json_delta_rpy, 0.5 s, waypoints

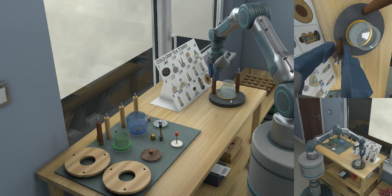R 549 -444 123, 0 -1 -100, -89 46 0, 23. Base. Camera -190 1222 946, 52 -72 -46, -82 -57 -4

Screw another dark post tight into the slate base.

{"arm": {"position": {"x": 11.8, "y": 6.6, "z": 0.2}, "rotation": {"roll": 0.4, "pitch": -0.3, "yaw": -68.8}, "grip": 0.00}}
